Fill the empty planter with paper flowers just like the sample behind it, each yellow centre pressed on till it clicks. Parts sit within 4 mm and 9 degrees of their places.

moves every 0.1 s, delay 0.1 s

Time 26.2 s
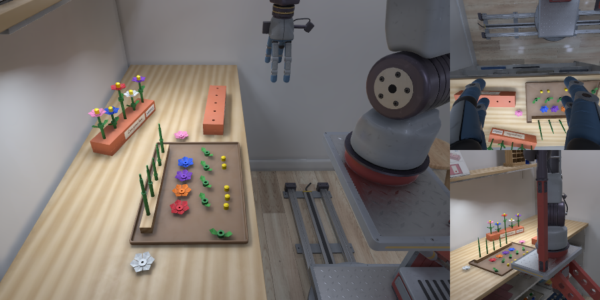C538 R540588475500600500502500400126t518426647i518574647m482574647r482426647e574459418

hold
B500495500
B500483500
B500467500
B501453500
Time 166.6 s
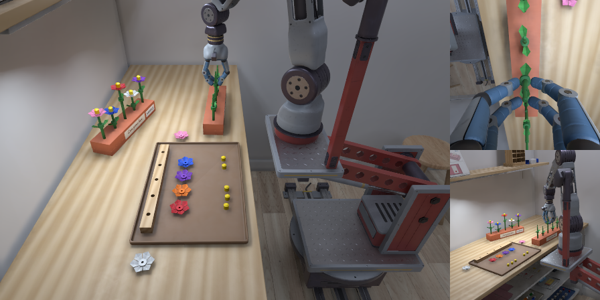C538 R491627535500600500400500503015t518485647i518517647m482512646r482487646e547499497

hold
R500499500t500501500i500499500
Rt500499500i500500499
R500499500i500501500m500501500r500499500
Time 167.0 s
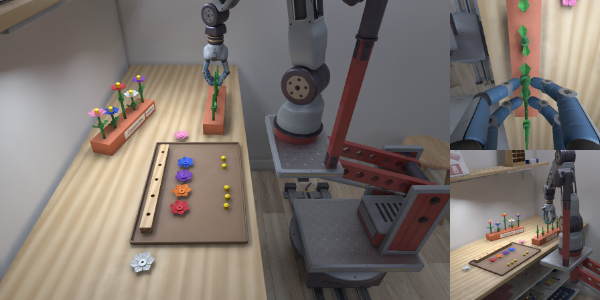C538 R491627535500600500400500503015t518486646i518517647m482512646r482487646e547499497

R500498500t500499500
R500495500t500499500i500502500m500502500r500498500
R500490500t500498500m500502500r500498500
R500482500t500495500i500505500m500507500r500494500
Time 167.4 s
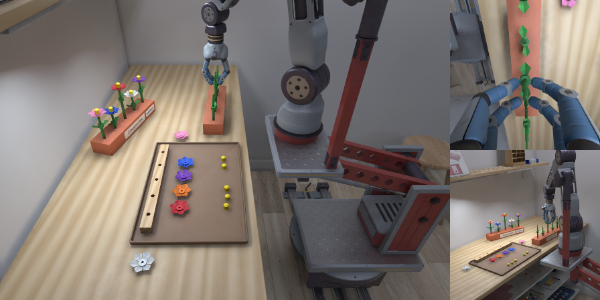C538 R491625535500600500400500503018t518484647i518518647m482513646r482486646e548499496

R500476500t500492500i500508500m500510501r500491501
R500473500t500490500i500510500m500513501r500488501
R500474499t500489500i500510500m500512501r500488501
R501479495t500493500i500506500r500491500
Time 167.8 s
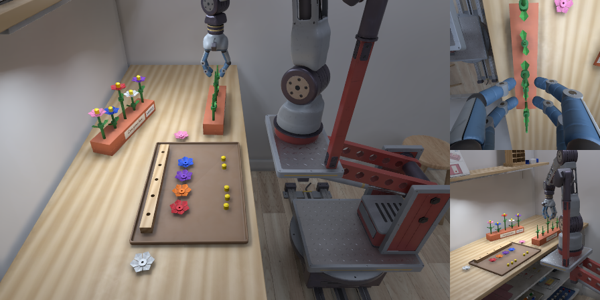C538 R491616535500600500400500503033t518476647i518525647m482522647r482478647e554498492

R502484490m500505500
R503488479500501500500
R503491467500503500500
R501497457500504500500
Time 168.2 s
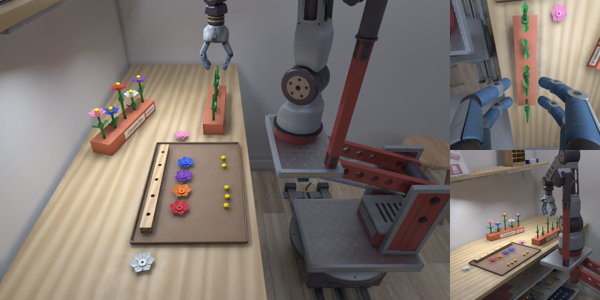C538 R492608530500600500400500503045t518469647i518531647m482530647r482469647e560497487

R499503451500505500500
R495509449500505500500
R492513449499505500500
R489517450499505500500
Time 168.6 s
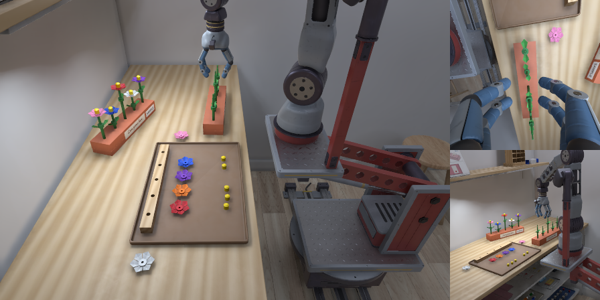C538 R492609510500600501401500510045t518469647i518531647m482531647r482469647e567496483

R487519451499506501500
R486521452499506500500
R484523453499505500500
R482525454500505500500
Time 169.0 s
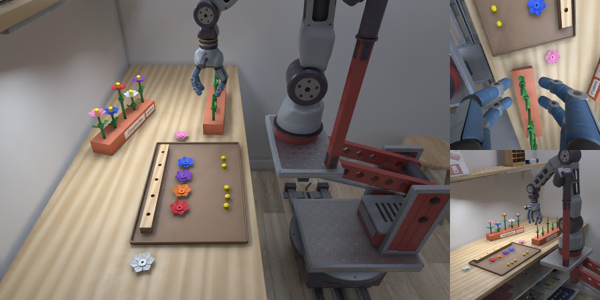C538 R487617489500600501402500519045t518469647i518531647m482531647r482469647e561497484

R482525455500506501500
R482526455499506501500
R482527456499505500500
R481528457499505500500
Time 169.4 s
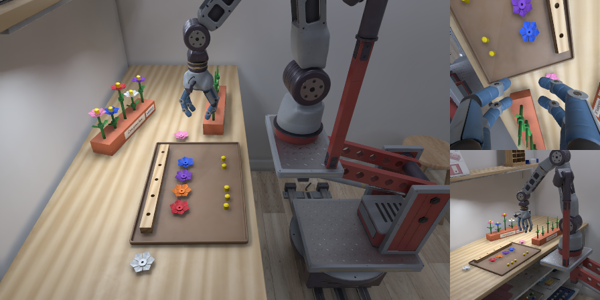C538 R479627470500600501404500527045t518469647i518531647m482531647r482469647e545499480

R482528459499505501500
R485527464499505501500
R488525469
R491522476499502500500
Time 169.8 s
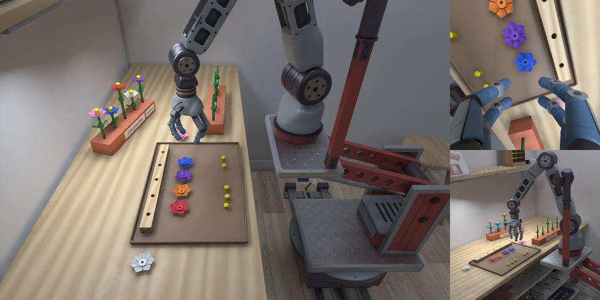C538 R472639452500600501406500534045t518469647i518531647m482531647r482469647e529504471

R494519483
R497514491
R499509496
R500504499
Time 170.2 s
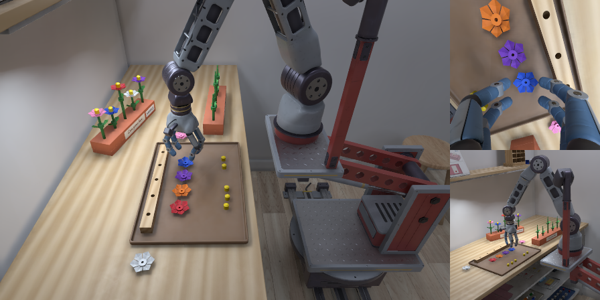C538 R469647444500600500406500535045t518469647i518531647m482531647r482469647e521509465

hold
hold
hold
hold
R500507501
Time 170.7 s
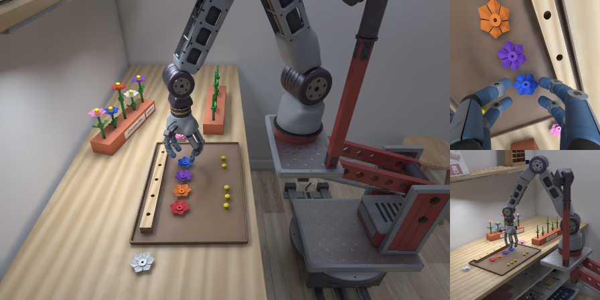C538 R469648444500600500406500535045t518469647i518531647m482531647r482469647e520509465

R499513502
R499517502
R500516501
R500513500
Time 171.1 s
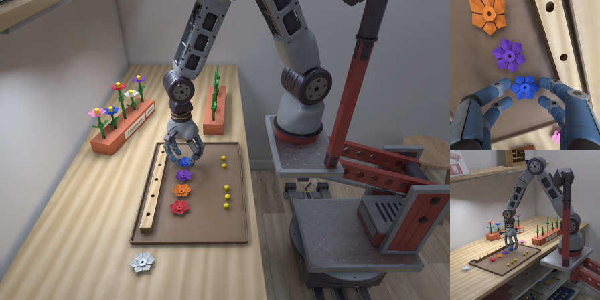C538 R469654445500600500406500535045t518469647i518531647m482531647r482469647e516511464

R500509500
hold
hold
hold
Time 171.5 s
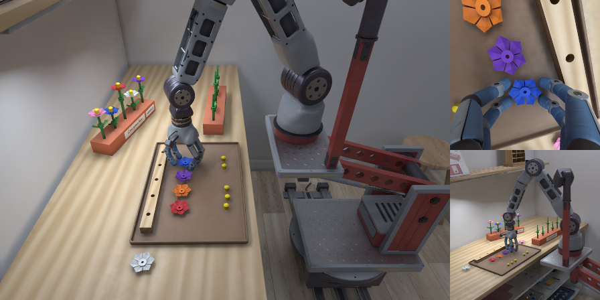C538 R469657445500600500406500535045t518469647i518531647m482531647r482469647e513513463

Rt500502500i500498500m500498500r500502500
Rt500505500i500495500m500495500r500505500
Rt500505500i500495500m500495500
Rt500505500i500495500m500495500r500505500
Rt500505500i500495500m500495500r500505500
Rt500501500i500498500m500498500r500502500
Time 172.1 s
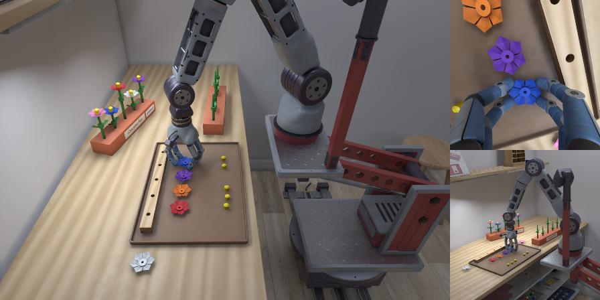C538 R469657445500600500406500535034t518475647i518526647m482526647r482474647e513513463

Rt500501499i500498499m500498499
hold
hold
R500496500t500501500i500499500m500499500
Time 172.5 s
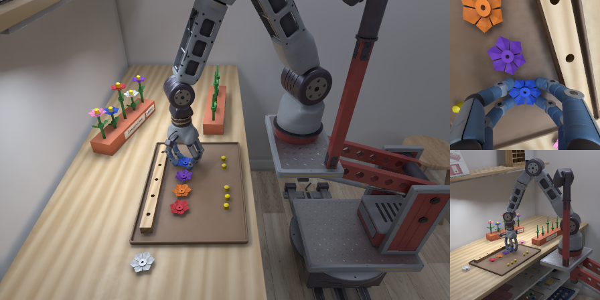C538 R469657445500600500406500535033t518476646i518524646m482524646r482475647e513513463

R500491501
R501484504
R502478509500498500500
R503472519500494500500
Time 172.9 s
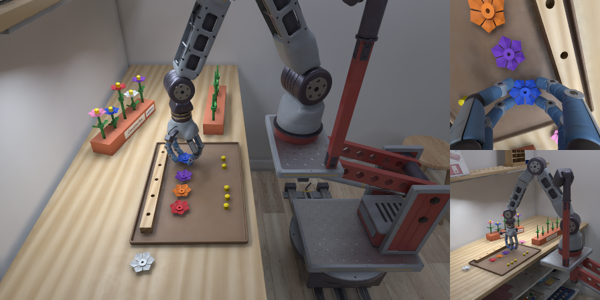C538 R469652446500600500406500535033t518476646i518525646m482524647r482475647e516511464

R503469529500490500500
R503468538500486500500
R504468543500484500500
R504468545500483500500
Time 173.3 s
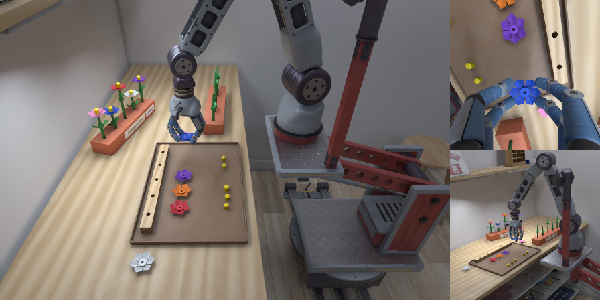C538 R471639459500600500402500519033t518476646i518524646m482524647r482475647e528504473

R504469546501483499500
R504471547501483499500
R505472548501483500500
R508473548501482500500
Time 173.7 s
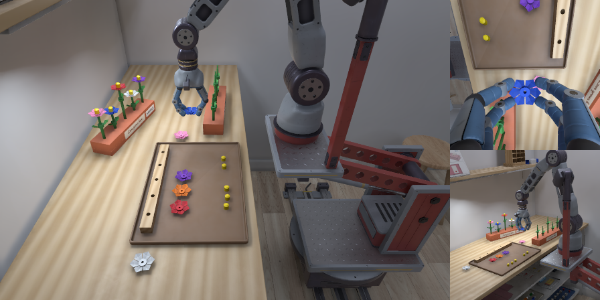C538 R473625479500600499400500493032t518476646i518524646m482524647r482475647e541500482

R511476548501482500500
R514480549501483500500
R518485548501484499500
R522492543501485499500
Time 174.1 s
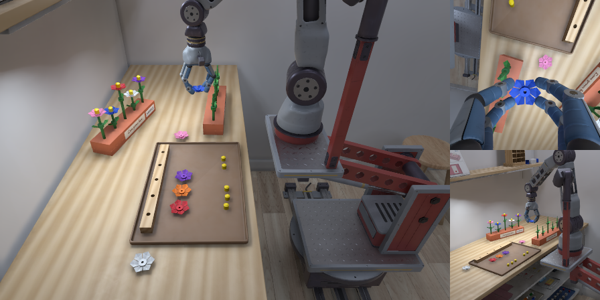C538 R478616500499600499405499468032t518476646i518524646m482524647r482475647e552497486

R523499537501488500500
R520506527501492500500
R515511518500496499500
R509511510
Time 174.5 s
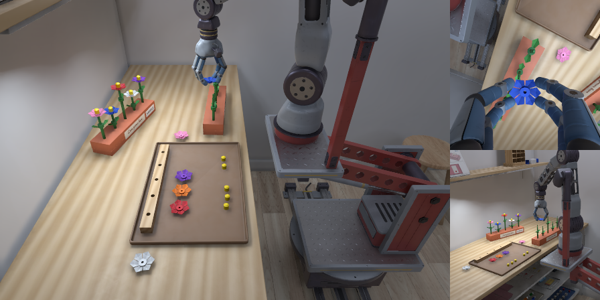C538 R487616514500600500411499454032t518476646i518524646m482524647r482475647e557497487

R504509504501499500500
R502505501
hold
R500500500
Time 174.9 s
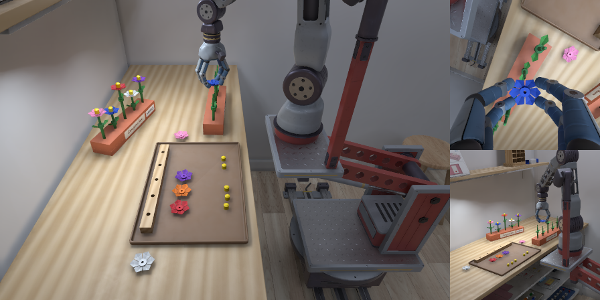C538 R489619516500600500412500453032t518476646i518524646m482524647r482475647e556497488

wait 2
R501503498
R502507495
R504509494
R504510494t500501500m500499500r500502500
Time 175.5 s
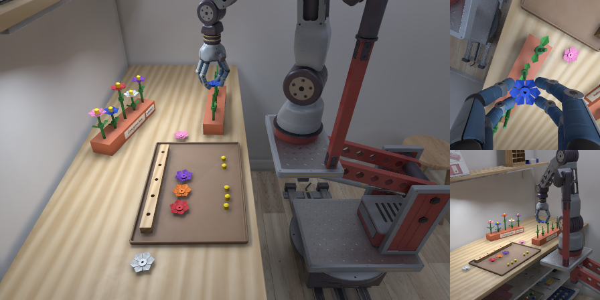C538 R489620515500600500412500453032t518476646i518524646m482524647r482475647e556497488

R503509496
R501508498
R500506499
R500506500
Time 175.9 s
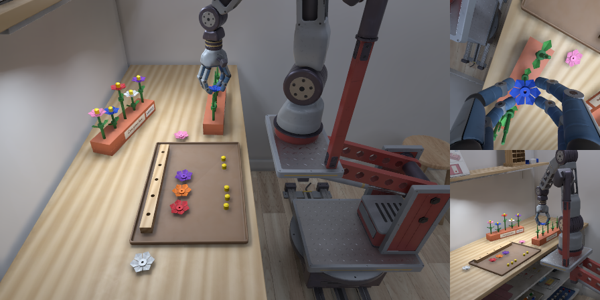C538 R491624514500600500412500453032t518476647i518524646m482524647r482476647e554497488

R500506500
R500506500
R500506500
R500508500
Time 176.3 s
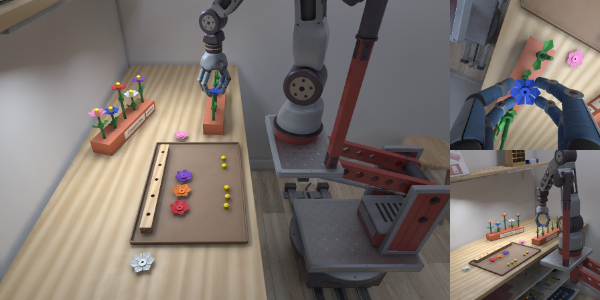C538 R491627514500600500412500453032t518476647i518524646m482524647r482476647e552497489

R500508500
R500506500
R500503500
hold
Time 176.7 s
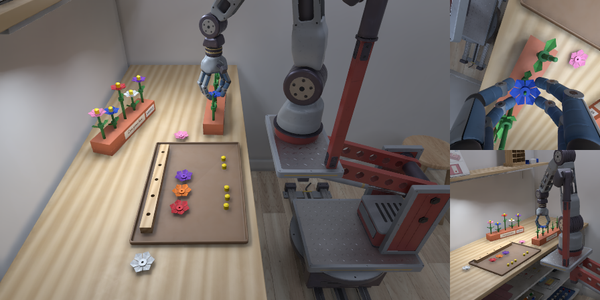C538 R491630514500600500412500453032t518476647i518524646m482524647r482476647e550498490

hold
Ri500499500
R500499500t500499500i500501500m500501500r500499500
R500498500t500496500i500503500m500503500r500496500
R500498500t500494500i500505500m500506500r500494500
R500495500i500505500
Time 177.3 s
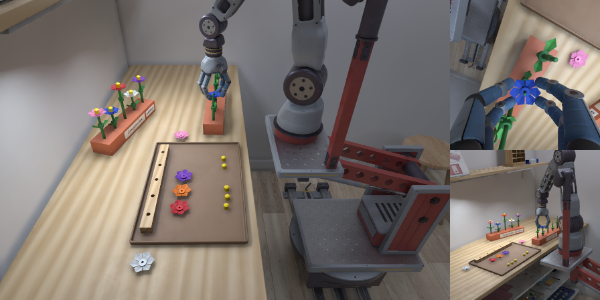C538 R491630514500600500412500453034t518475647i518525647m482525647r482475647e550498490

R500490500
R500482499
R500474496
R500470489501500500500
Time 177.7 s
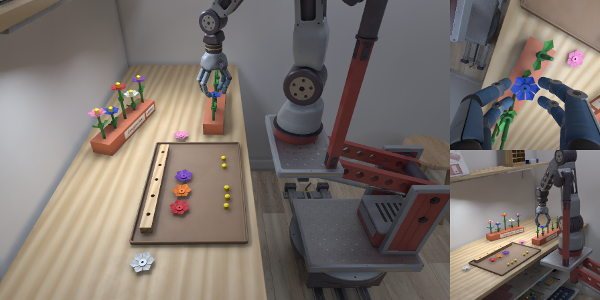C538 R491625513500600500412500453043t518470647i518530647m482530647r482470647e554497488

R500471481502500501500
R498477471502500501500
R496484462502500501500
R495495454502500501500
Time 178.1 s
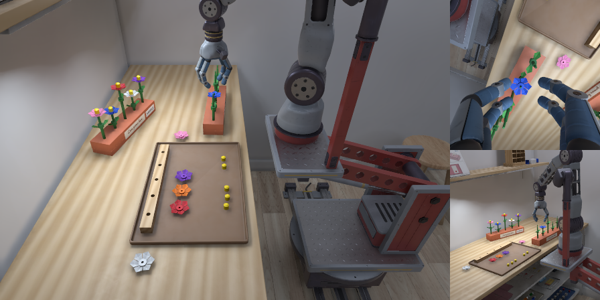C538 R490613505499600503412500453044t518470647i518530647m482530647r482470647e565496484

R496505450502500502500
R497515449503500502500
R500522450503500502500
R504528452502500502500
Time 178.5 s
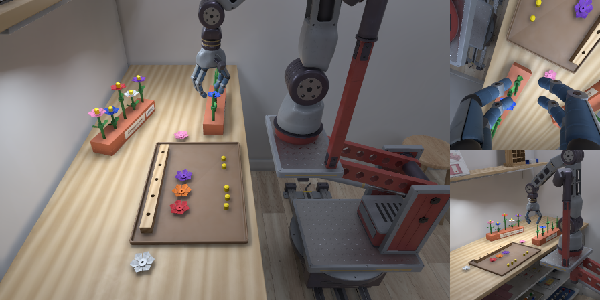C538 R489615485496600508412500453044t518470647i518530647m482530647r482470647e567496483

R507532455502500502500
R510536459502500502500
R514539464502500501500
R516538471502501501500
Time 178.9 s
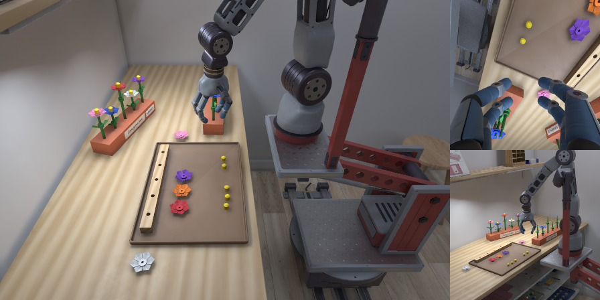C538 R491628466493599512412500453044t518470647i518530647m482530647r482470647e556497480

R515534477501500501500
R512527484
R506517491500500500500
hold
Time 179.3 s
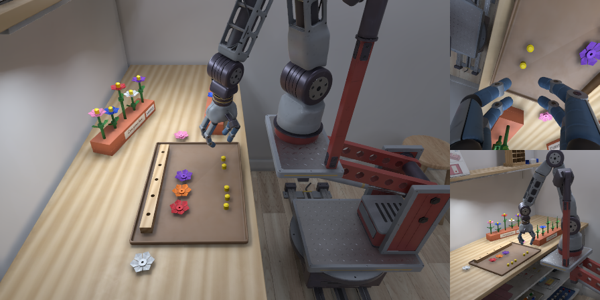C538 R497642456492599515412500453044t518470647i518530647m482530647r482470647e544500471

R500501500
hold
hold
R500500497t500503500i500497500m500496500r500504500
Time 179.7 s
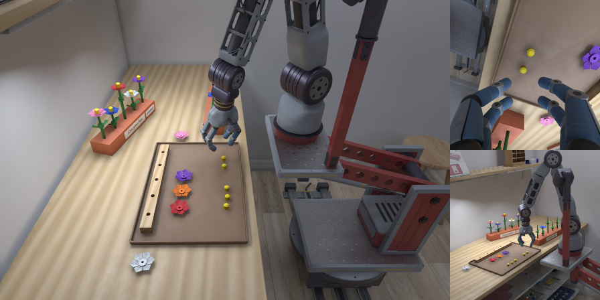C538 R497644455492599515412500453044t518470647i518530647m482530647r482470647e542500469

R501500492t500505500i500495500m500495500r500506500
R502499485t500505500m500495500
R503499479t500505500i500495500m500495500r500506500
R503499470t500505500i500495500m500495500r500505500
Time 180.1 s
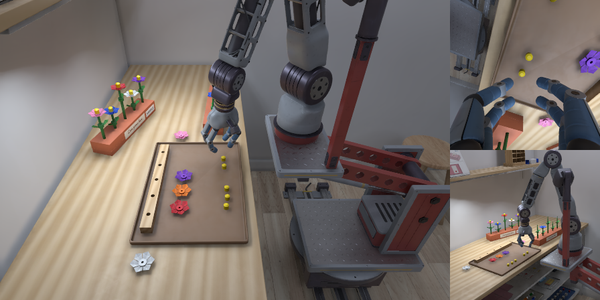C538 R498644451492599515412500453036t518475647i518526647m482526647r482475647e542500468

R504499463t500501500i500499500m500499500r500502500
R505500458t500504499i500494498m500494498r500506498
R505501456t500501500i500499500m500498500r500501500
R504502460i500498499m500497499r500503499
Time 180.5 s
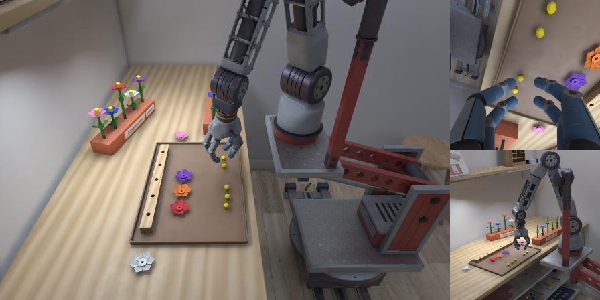C538 R500643436492598515412500453028t518478646i518522646m482522646r482479647e541502461

R504503466t500502499i500497499m500497499r500504499
R503506474t500500501i500500501m500500501r500499500
R502508481m500501501r500498501
R501508489t500499501
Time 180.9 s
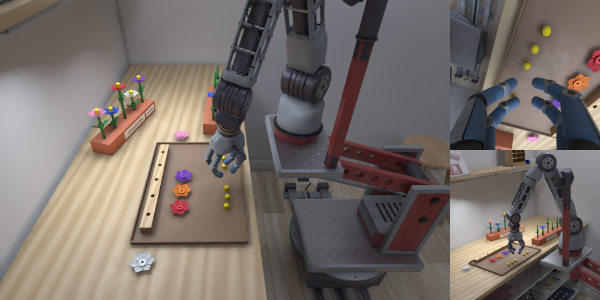C538 R501645421492598516412500453023t518481646i518519645m482519645r482483646e540505452

R500506495
R500504499
hold
hold
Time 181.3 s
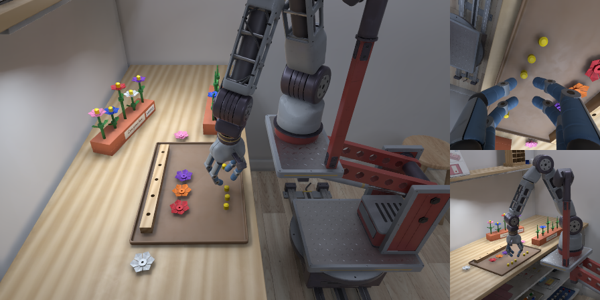C538 R502647418492599515412500453025t518480647i518521647m482520647r482480647e538506448

hold
hold
R500506502500500501500
R500513503
R500517502
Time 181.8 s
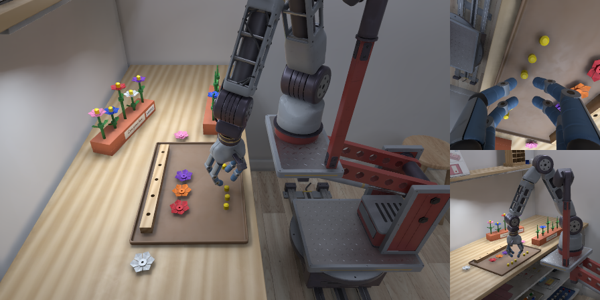C538 R502649419492598515412500453025t518480647i518521647m482520647r482480647e538507448

R500516501
R500513501
R500509500
R500504500
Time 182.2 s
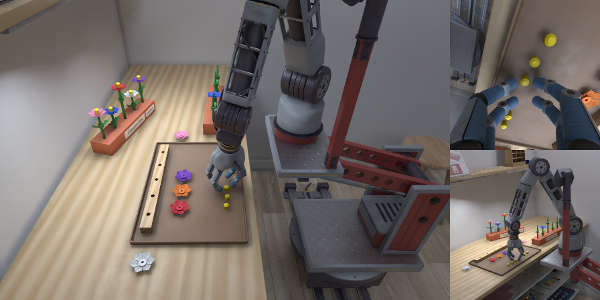C538 R502655419492598515412500453025t518480647i518521647m482520647r482480647e534510444

hold
hold
Rt500504500i500496500m500497500r500504500
Rt500506500i500494500m500495500r500505500
Rt500506500r500505500
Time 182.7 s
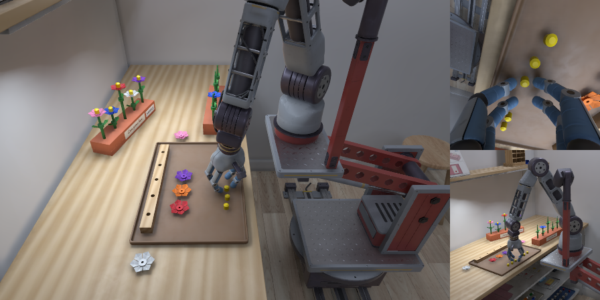C538 R502656419492598515412500453024t518480647i518520647m482520647r482480647e533510443

Rt500506500i500494500m500495500r500505500
Rt500506500i500494500m500495500r500505500
Rt500501500i500499500m500495500r500505500
Rt500500499m500495500r500506500
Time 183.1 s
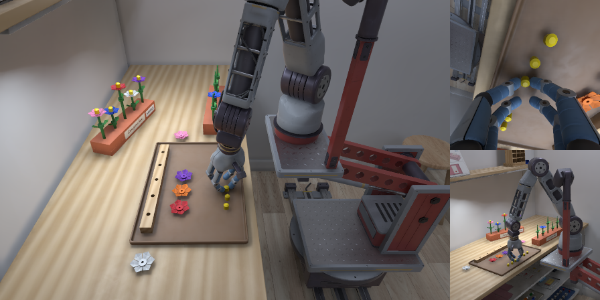C538 R502656419492598515412500453012t518487647i518515647m482514647r482487647e533510443

Rm500495500r500506500
Rm500495500r500506500
Rm500495500
Rt500503499i500494498m500497498r500503498
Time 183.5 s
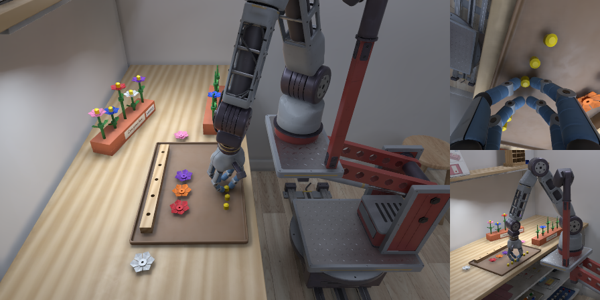C538 R502656419492598515412500453013t518486647i518515647m482508647r482493647e533510443

Rt500504498i500493497m500496497r500505497
Rt500505498i500492497m500496497
Ri500494498
R500498500
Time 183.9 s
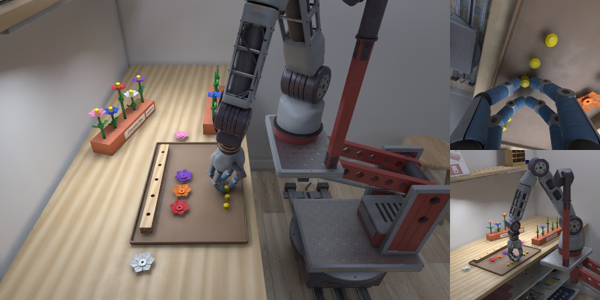C538 R502656419492598515412500453011t518487646i518514647m482507646r482494646e533510443

R500494500m500496499
R500488502
R499482506
R497477514500498500500
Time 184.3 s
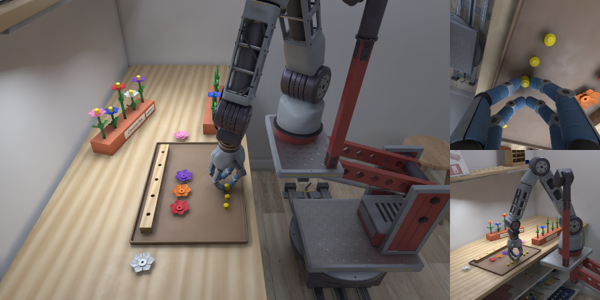C538 R502653420492598515412500453011t518487646i518514647m482507646r482494646e535509445

R494474523501495500500
R490471532501492500500
R488469538500490500500
R487467542500488500500
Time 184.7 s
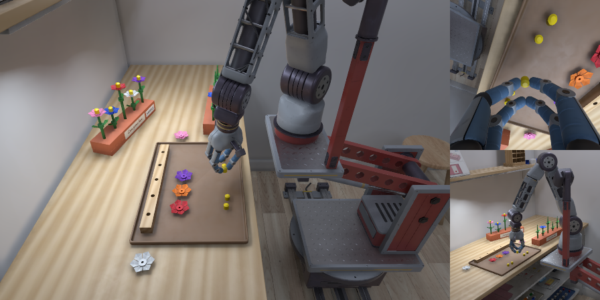C538 R499642429491598515415500447011t518487646i518514647m482507646r482494646e541503458

R486468544501487500500
R486469545501488500500
R486470545501488500500
R486471546501487500500
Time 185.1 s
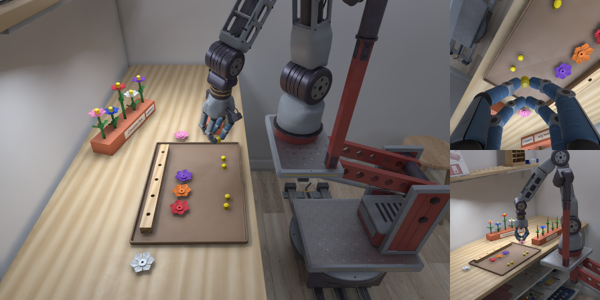C538 R493629447488599512426500433011t518487646i518514647m482507646r482494646e554497475

R486473546501487500500
R487475548501487500500
R488477550501488500500
R489480552501488501500
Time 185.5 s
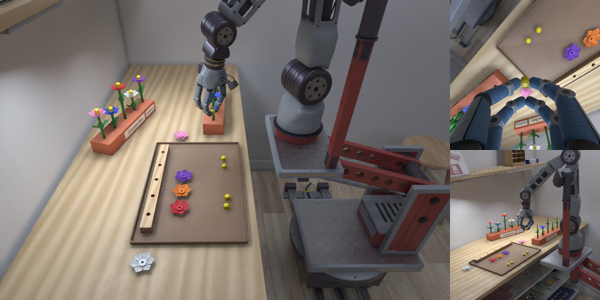C538 R488617468486599510440500420011t518487646i518514647m482507646r482494646e566496483

R491485553501487501500
R495491554501487500500
R498498555501488500500
R500506552501489500500
